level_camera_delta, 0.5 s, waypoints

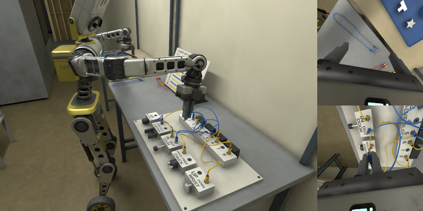R 114 407 652, -12 97 -20, 87 21 44, 11. L -244 424 1542, 0 100 0, 52 0 85, 110. Base. Camera 1491, 0 49 87, 100 0 0

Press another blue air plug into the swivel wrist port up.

R530517378472506473489 L500500500 B500500500
